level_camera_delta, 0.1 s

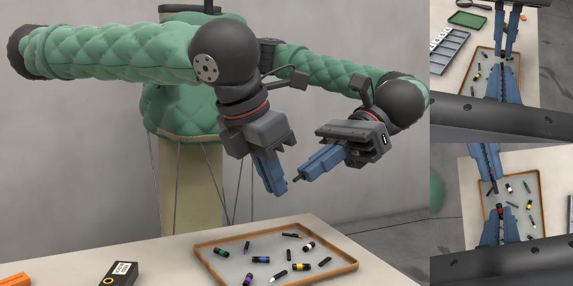R 89 198 561, 37 90 21, 49 0 -87, 8. L 145 187 591, -79 43 -44, -44 11 89, 4. Camera 311, 0 23 97, 100 0 0

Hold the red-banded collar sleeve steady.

R501501499500500500493 L491498495502499501496
